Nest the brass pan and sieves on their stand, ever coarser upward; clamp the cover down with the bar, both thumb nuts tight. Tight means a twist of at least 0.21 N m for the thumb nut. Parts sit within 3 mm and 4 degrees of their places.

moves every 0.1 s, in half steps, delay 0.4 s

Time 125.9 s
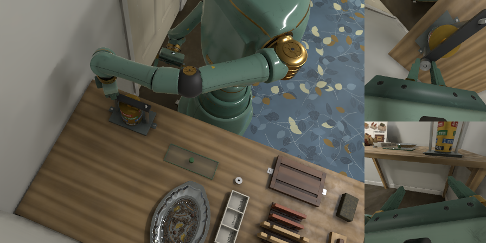C567 R497829441480512403405474517110e557780531 L449780392500600500527500404026e517710370

hold
L502486500500492500500
L502470500500480500500e498494504
L504442502500460500500e498480502
L506420500500442500500
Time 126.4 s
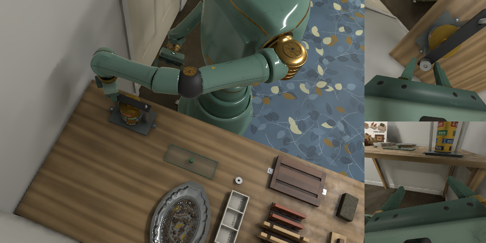C567 R497829441480512403405474517110e557780531 L449780393499600500526500403044e517710369

L512410495500432500500
L524418489500426500500
L541442478500424500500
L559468467500422500508
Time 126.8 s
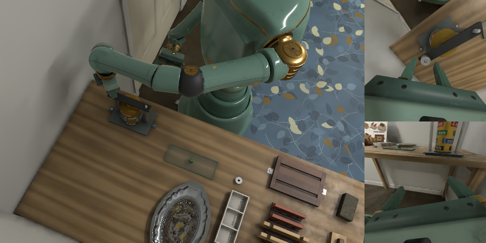C567 R497829441480512403405474517110e557780531 L449772393500600500546500411044e517708369

L576496457500426498500
L590520450502428498500
L596534446502432498500
L596540446500436498500
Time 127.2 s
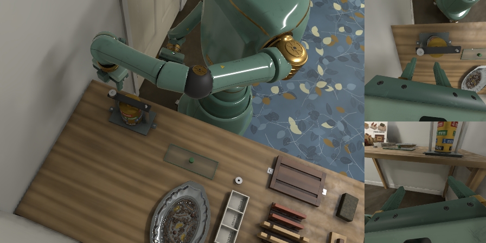C567 R497829441480512403405474517110e557780531 L455757389499600500585501448045e521697363

L596544448500438498500e569538423
L596544448500438498500e573542429
L596544446500438498500e577536437
L596544446500438498500
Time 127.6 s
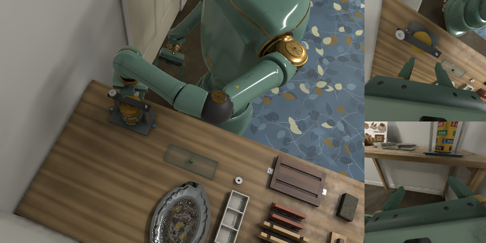C567 R497829441480512403405474516110e557780531 L473761379499600499600501497052e533697344

L596544446500438500500
L596544446500438500500
L594544448502440498500
L594544448502440498500
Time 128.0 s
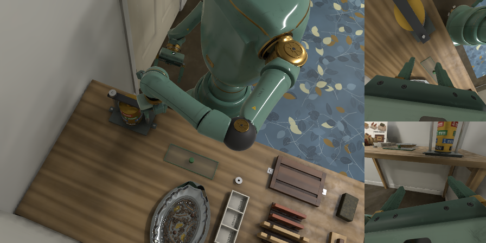C567 R497829441480512403405474516110e557780531 L492770367499600499591501541052e549704328

L594542448500438498500
L594542448500438498500
L594542448500438500500
L592542448500438500500
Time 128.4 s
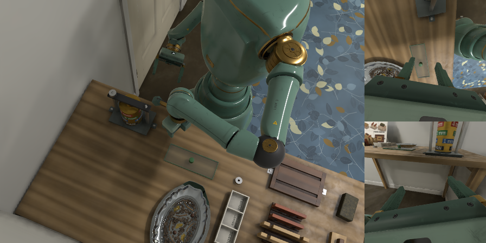C567 R497829441480512403405474516110e557780531 L512779356500600500564500577052e570711318

L592540448500438500500
L592540446500440498500
L592540446500440498500
L592542448500438500500
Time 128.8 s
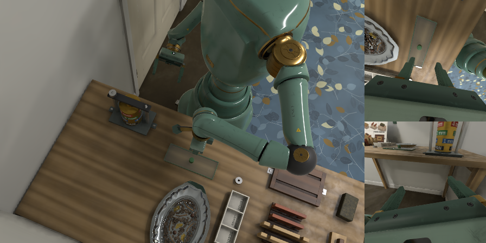C567 R497829441480512403405474516110e557780531 L532788345500600500522500597052e593716315

L594542448498438500500
L592542448498440500500
L584544452500444500500
L570544461500454500500
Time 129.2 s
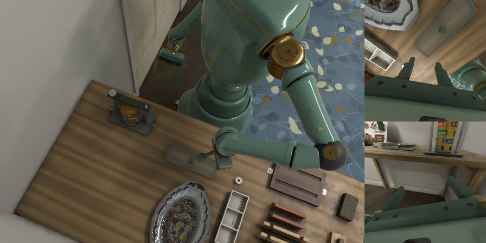C567 R497829441480512403405474516110e557780531 L551797333500600500477500597052e616717319

L543540476500472500500
L520532491500488500500
L506518500
L502506502498500500500
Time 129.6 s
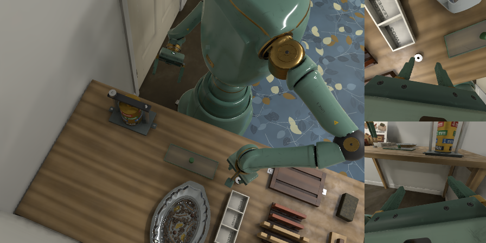C567 R497829441480512403405474516110e557780531 L569806323500600500439500579052e631713326

hold
hold
hold
L500500500
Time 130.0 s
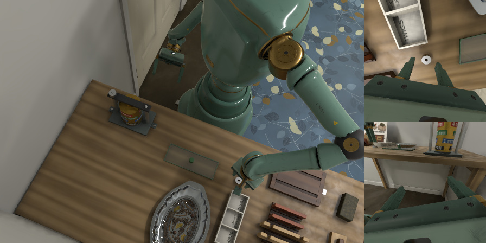C567 R497829441480512403405474517110e557780531 L573812321500600500432500573052e632713326

L500502500500498500500
L500504502500494500500
L500510504500488500500
L500516504500480500500
L502520504502476500500
L502524504502474500500
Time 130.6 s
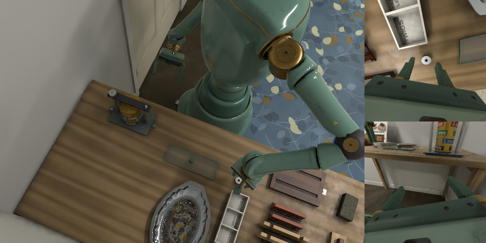C567 R497829441480512403405474517110e557780531 L573812321500600500432501573052e632713326

L500524504500478502500
L500524504500486502500
L502518502
L502508502
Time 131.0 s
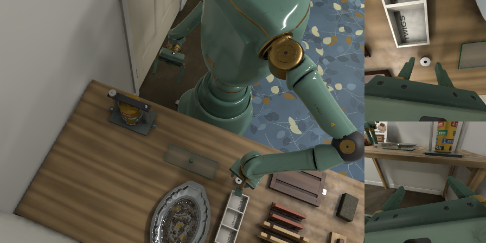C567 R497829441480512403405474517110e557780531 L573815321500600500423500563052e630714325

hold
hold
L502500502498500500460
L502500500498500500460
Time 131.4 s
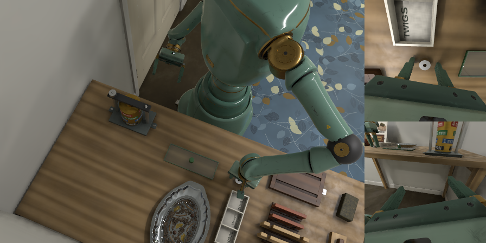C567 R497829441480512403405474517110e557780531 L573820322500600501416499555052e627716324

L502500502500500500463
hold
hold
hold
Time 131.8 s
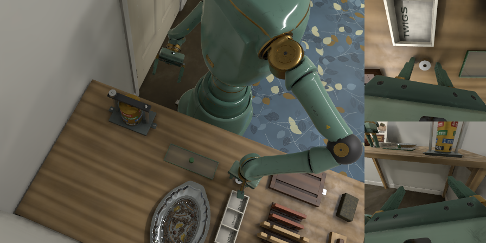C567 R497829441480512403405474517110e557780531 L573820322500600500416500555037e627716324

hold
L500500500
L498500500
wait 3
L500490502
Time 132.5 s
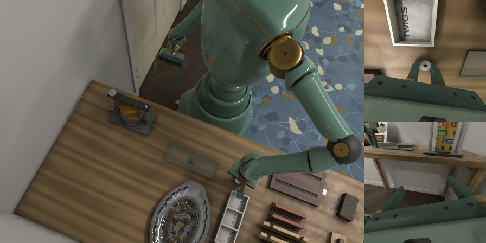C567 R497829441480512403405474517110e557780531 L573820322500600500416500555026e627716324

L500476504
L494456506500496500500
L483438513500494500500
L463428524500488498500
L444428537500482498500
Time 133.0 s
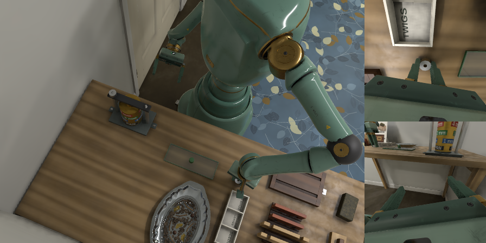C567 R497829441480512403405474517110e557780531 L572819322500600500416500555026e627716324

L428438545500478500500
L418452550502476500500
L414462554502474500500e410514464
L412468556500472500500
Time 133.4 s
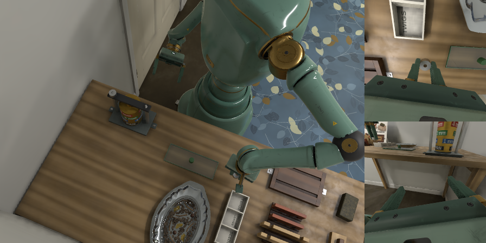C567 R497829441480512403405474517110e557780531 L567806325500600500413500549026e630714325

L412466554498472500500
L412468556500474500500
L412468554502474500500
L412468554502472500500
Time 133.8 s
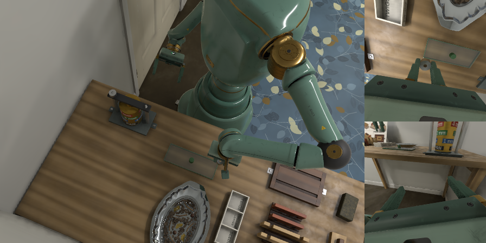C567 R497829441480512403405474517110e557780531 L549796335500600500405500532026e618716320

L412468556500472500500
L412468556500472502500
L414468556500474502500
L414468554500474500500e395492527
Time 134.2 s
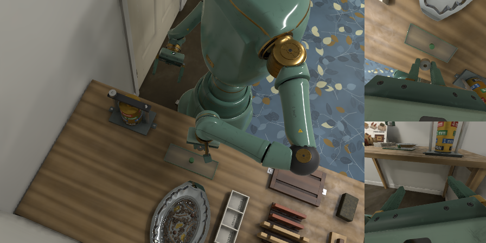C567 R497829441480512403405474517110e557780531 L530789347501600500401501512026e596717316

L412468554500472500500
L414470554500474502500
L424472549500476502500
L438476539500480502500
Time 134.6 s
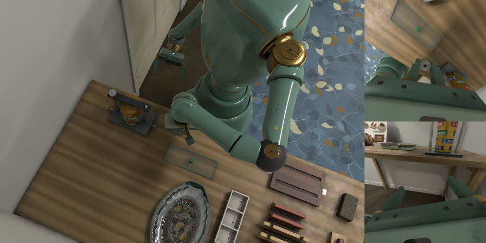C567 R497829441480512403405474517110e557780531 L511782358501600500400501492026e573718318

L457482528500486502500
L475490517500492502500
L490496508
hold
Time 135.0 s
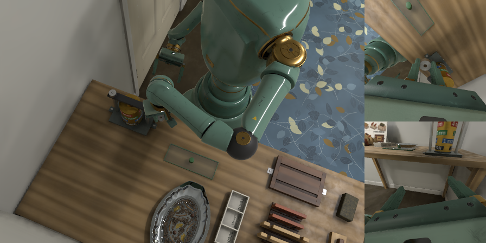C567 R497829441480512403405474517110e557780531 L493776368501600500404501473026e553716325

hold
L502498500
L500498502
L496500506
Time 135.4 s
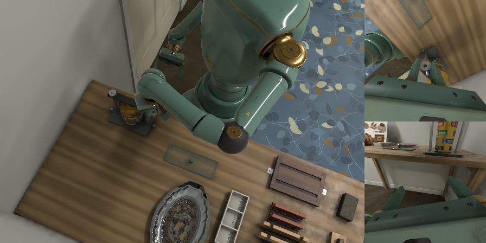C567 R497829441480512403405474517110e557780531 L488775371500600500405500468026e547715329

L493500514
L483500525
L475500533
L474502535
L477506531
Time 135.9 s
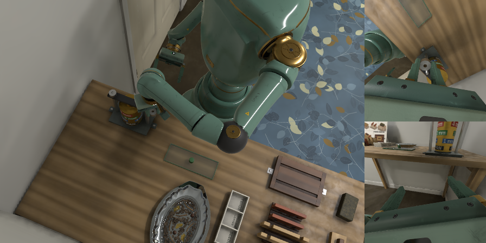C567 R497829441480512403405474517110e557780531 L487775372500600500405500468026e546715330

L487512519
L496516506
L502516500
L502514500
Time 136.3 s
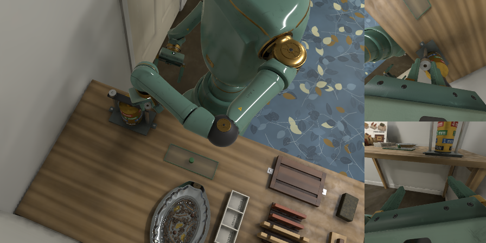C567 R497829441480512403405474517110e557780531 L482775379501600500405501468026e540716334

hold
hold
L502500500
hold
